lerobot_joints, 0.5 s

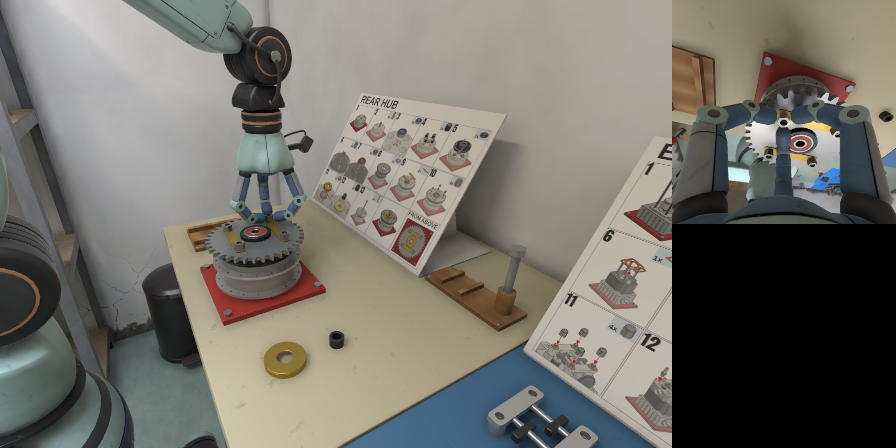R joints -8 -12 122 -2 58 114, 311 43 94, -1 0 -100, -26 -97 0, 18, tips 0 -17 132, 15 8 133, -15 8 132. Torso joints 126. Base. Camera 108 -483 345, 49 76 -42, 84 -54 1
{"j1.pos": -8.3, "j2.pos": -12.0, "j3.pos": 122.1, "j4.pos": -1.9, "j5.pos": 58.4, "j6.pos": 114.1, "grip.pos": 13, "thumb_x.pos": 0.0, "thumb_y.pos": -17.1, "thumb_z.pos": 131.9, "index_x.pos": 14.6, "index_y.pos": 8.4, "index_z.pos": 132.6, "middle_x.pos": -14.9, "middle_y.pos": 7.7, "middle_z.pos": 132.2, "t1.pos": 126.2, "forward.pos": 0.0, "left.pos": 0.0, "turn_left.pos": 0.0}

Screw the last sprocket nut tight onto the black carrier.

{"j1.pos": -8.3, "j2.pos": -12.1, "j3.pos": 122.2, "j4.pos": -1.9, "j5.pos": 58.2, "j6.pos": 48.2, "grip.pos": 13, "thumb_x.pos": 0.0, "thumb_y.pos": -17.2, "thumb_z.pos": 131.3, "index_x.pos": 14.8, "index_y.pos": 8.4, "index_z.pos": 132.5, "middle_x.pos": -15.2, "middle_y.pos": 7.8, "middle_z.pos": 132.2, "t1.pos": 126.1, "forward.pos": 0.2, "left.pos": -0.1, "turn_left.pos": 0.0}
